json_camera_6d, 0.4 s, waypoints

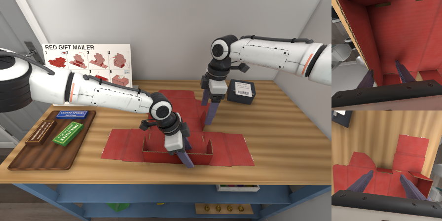R 166 5 604, -2 72 69, -5 69 -72, 100. L 86 168 548, 41 70 59, 4 -66 75, 64. Base. Head 0 44. Camera 1371, 0 -72 -69
{"right": {"position": [0.166, 0.005, 0.604], "rotation": [0.998, 0.050, -0.026, -0.053, 0.689, -0.723], "gripper": 0.100}, "left": {"position": [0.086, 0.168, 0.548], "rotation": [-0.912, 0.287, 0.293, 0.035, -0.657, 0.753], "gripper": 0.064}, "base": [0.000, 0.000, 0.000], "head": [0.001, 0.768]}

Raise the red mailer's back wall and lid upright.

{"right": {"position": [0.170, 0.037, 0.645], "rotation": [0.999, 0.046, -0.028, -0.052, 0.695, -0.717], "gripper": 0.100}, "left": {"position": [0.086, 0.182, 0.556], "rotation": [-0.917, 0.283, 0.283, 0.040, -0.639, 0.768], "gripper": 0.064}, "base": [0.000, 0.000, 0.000], "head": [0.001, 0.767]}
